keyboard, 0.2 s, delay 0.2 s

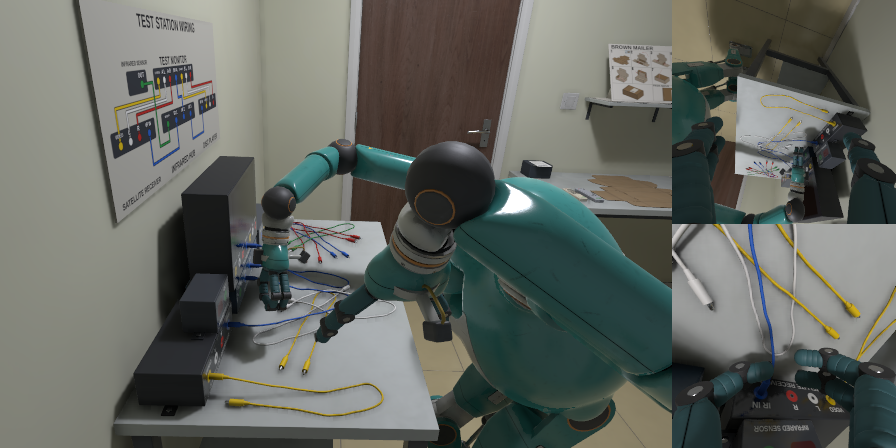R -126 539 795, -6 96 -29, 49 -22 -84, 19, tips 0 -19 129, 12 18 130, -12 18 130. L 70 314 433, -12 90 41, -97 -1 -26, 126, tips 0 75 145, 12 -74 147, -12 -74 147. Base. Camera 613, 1 38 92, 100 -4 0

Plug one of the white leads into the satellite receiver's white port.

R> d6 f14 w31 i1 q4 j1
